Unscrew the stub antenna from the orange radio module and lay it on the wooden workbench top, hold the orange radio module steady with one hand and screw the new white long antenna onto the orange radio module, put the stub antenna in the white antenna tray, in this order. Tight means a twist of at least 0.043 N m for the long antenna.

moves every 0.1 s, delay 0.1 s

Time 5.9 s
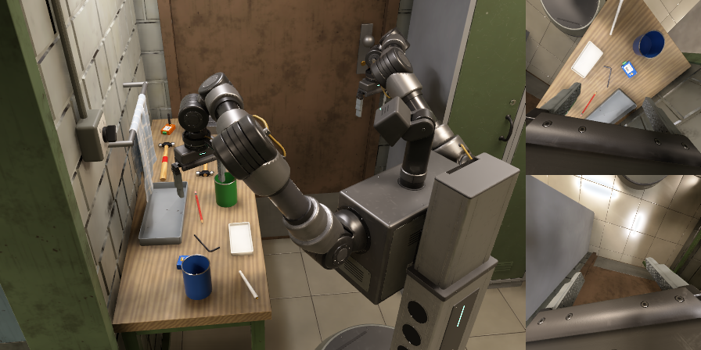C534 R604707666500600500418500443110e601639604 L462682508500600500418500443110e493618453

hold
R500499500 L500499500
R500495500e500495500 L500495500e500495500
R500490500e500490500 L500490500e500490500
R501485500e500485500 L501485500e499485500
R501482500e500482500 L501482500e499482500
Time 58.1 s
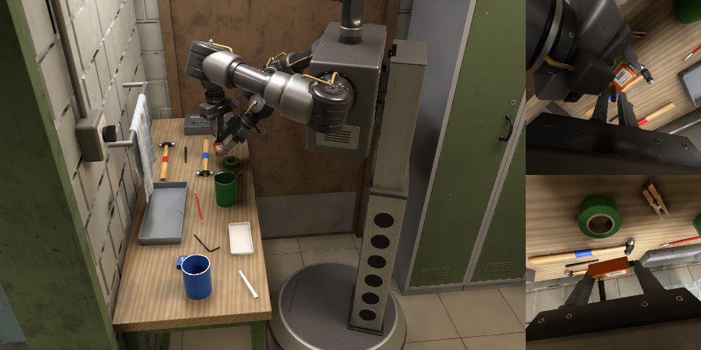C534 R461723625429568482525500403069e517680704 L461711630500600500417500445017e463618573

L501500500500557500500
L500500500501557501500e506483504
L500500500501558501500
L500499499500557500500e505490504
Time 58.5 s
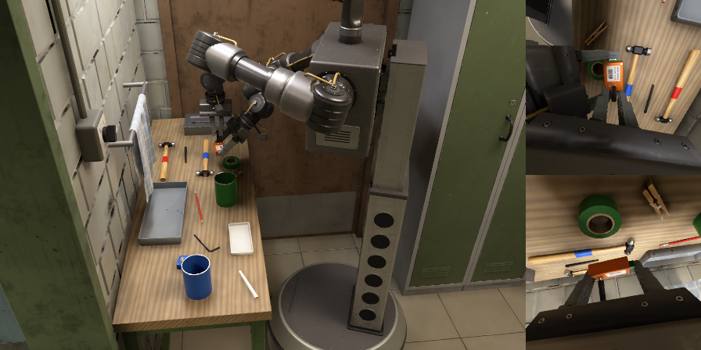C534 R461723625429568482525500403069e517680704 L461711630500600501400500510017e465614574

L500499500500557500500e501498501
L500500500500557501500e500500500
L500500500500556501500e500500500
L500500500500557501500e500500500
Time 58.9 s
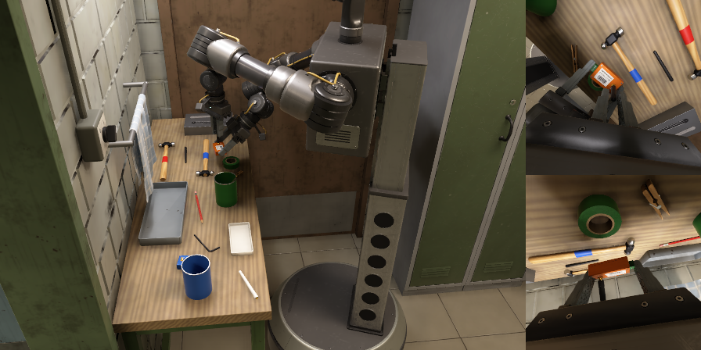C534 R461723625429568482525500403069e517680704 L461711630500600500437500578017e466612575

L501500500500557500500e501499501
L500500500500557500500e500500500
L500500500500557500500e500501500
L500500500500557501500e499500498
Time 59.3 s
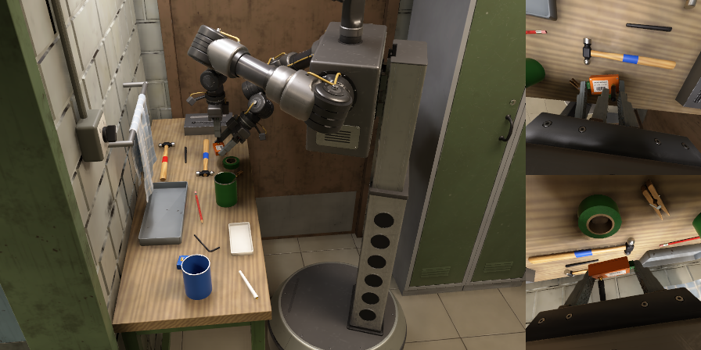C534 R461723625429568482525500403069e517680704 L461711630500600500519500598017e466612575

L500500499500557501500e499500498
L500499500500557500500e499500498
L500499500500557500500e500500500
L501500500500557500500e500500500
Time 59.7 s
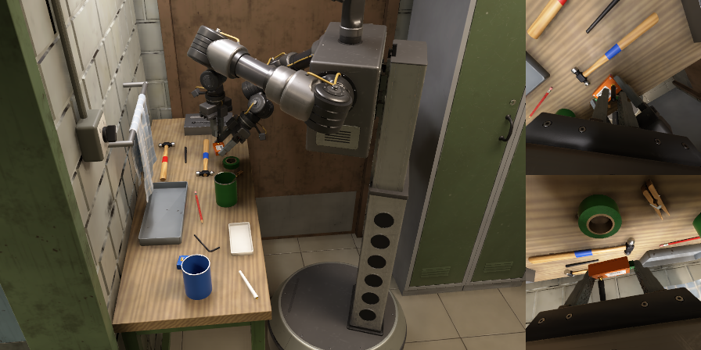C534 R461723625429568482525500403069e517680704 L461711630500600500583500555017e466612575

L500500500500557501500e500500500
L500500500500557500500e500500500
L500500500500557500500e501499501
L500500500500553500500e501497500
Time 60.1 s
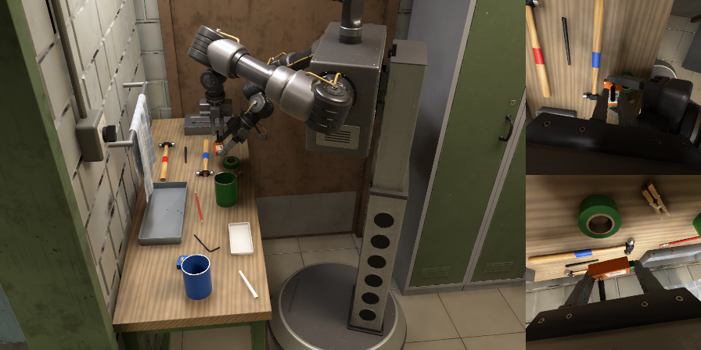C534 R461723625429568482525500403069e517680704 L461711630500600500598500480017e466612575

L500500500501547500500e499501499
L500500500500535500500
L500500499500518500500
hold
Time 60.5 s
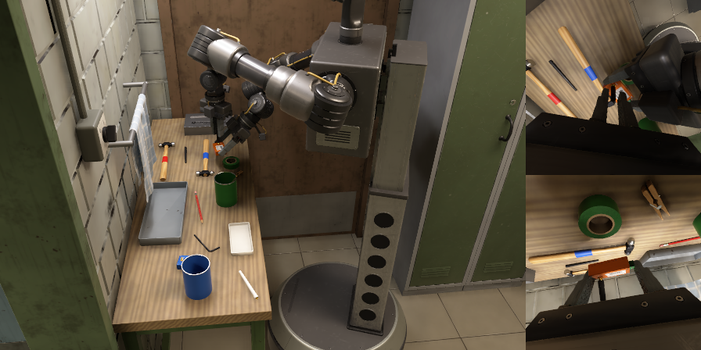C534 R461723625429568482525500403069e517680704 L461711630500600500578500437017e466612575

hold
L501499500500499500483
hold
L500500500
hold
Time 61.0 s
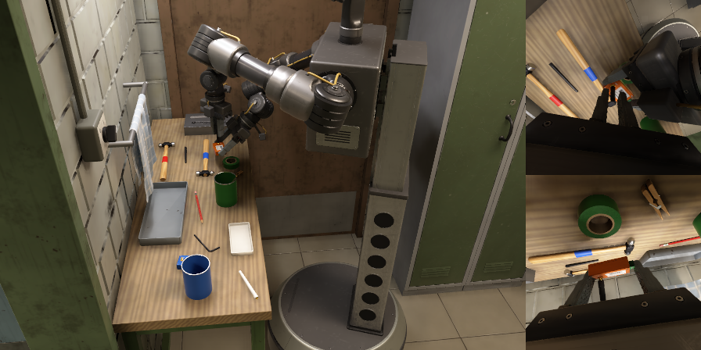C534 R461723625429568482525500403069e517680704 L461711630500600500577500436011e466611575

hold
hold
L500500500500492500500
L500500500500478500500
L500500500500462500500
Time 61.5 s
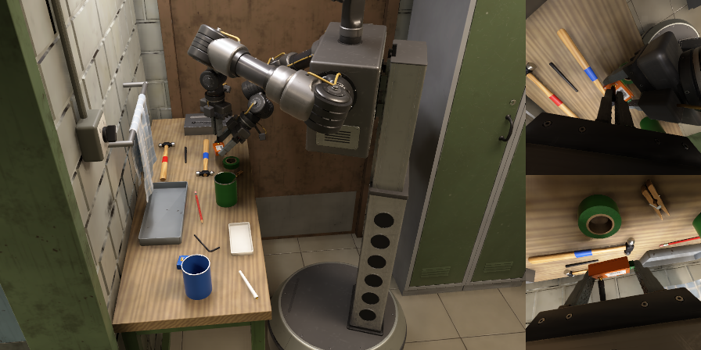C534 R461723625429568482525500403069e517680704 L461711630500600500579500439007e466611575

L500500499500451500500
L500500499500445500500
L500500499500443499500
L501500499500443499500
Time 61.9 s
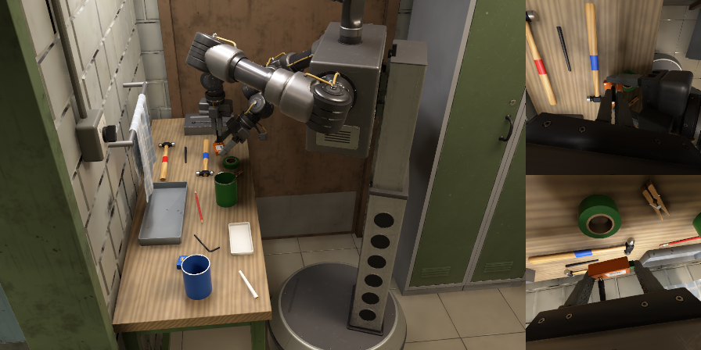C534 R461723625429568482525500403069e517680704 L461711630500600500600500505007e463618573

L501500500500443499500
L501500500500443499500e499507500
L501500500500443499500e500499500
L501500499500443499500e501498501
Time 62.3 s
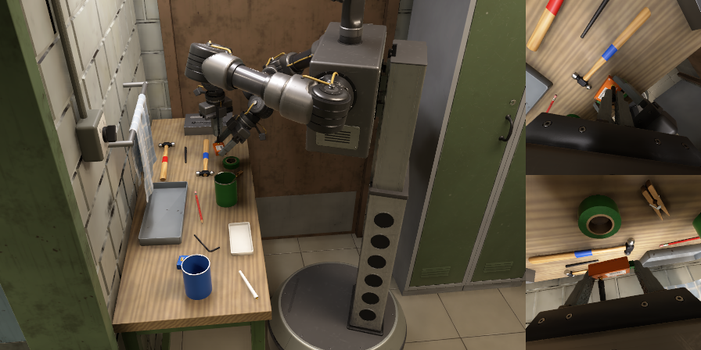C534 R461723625429568482525500403069e517680704 L461711630500600501567499575007e462621572

L501500499500443499500e500499500
L501500499499443499500e501499501
L501500500500443499500e501501502
L501500500500443499500e500500500
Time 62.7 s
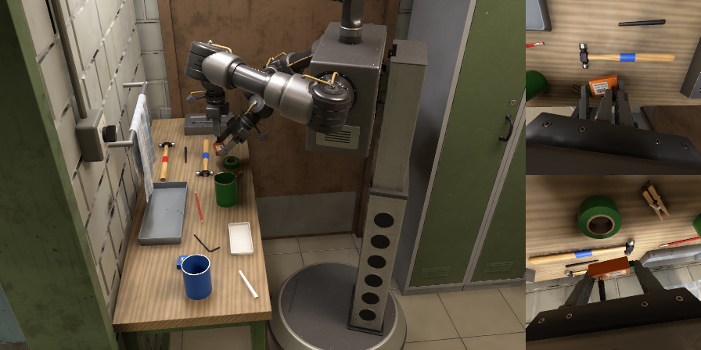C534 R461723625429568482525500403069e517680704 L461711630500600501504499600007e462620572

L501500500500444499500e500501500
L501500500500444499500e500500500
L501500500500443499500e499503499
L501500500500443499500e500500500
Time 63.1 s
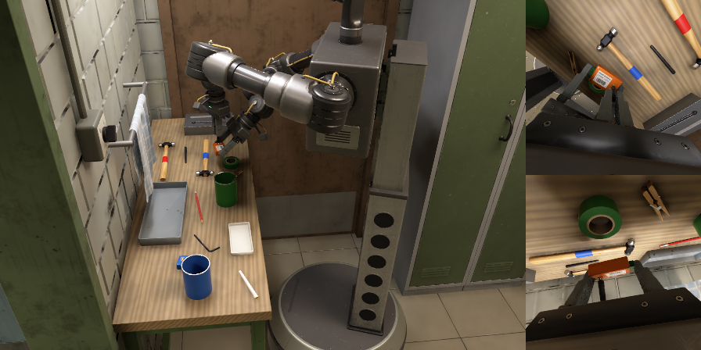C534 R461723625429568482525500403069e517680704 L461711630499600500433499574007e463621573

L501500500500443499500e500500500
L501500500500443499500e499499498
L501500500501443499500e499499498
L500500500501442499500
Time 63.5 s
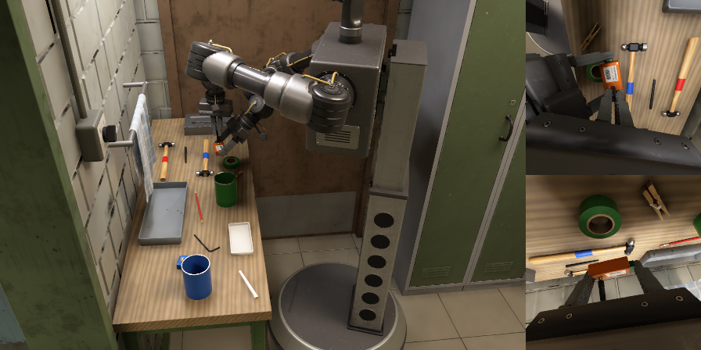C534 R461723625429568482525500403069e517680704 L461711630500600500400500505007e463621573

L500500500500443499500e500501500
L500501500500446499500
L500500500500453500500e499503499
L501500500501466500500
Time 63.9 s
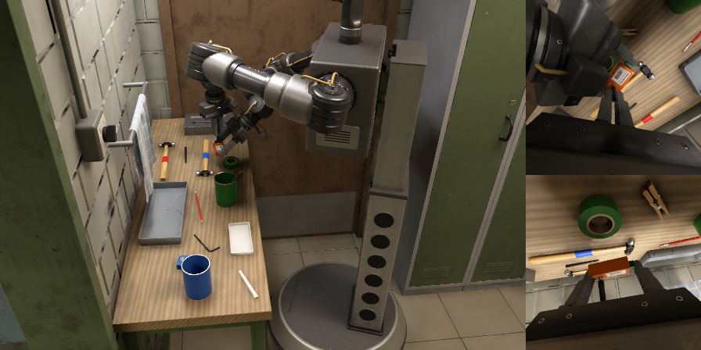C534 R461723625429568482525500403069e517680704 L461711630500600500425500434007e462621573

L500500500501483500500
hold
hold
L500500500500500500500
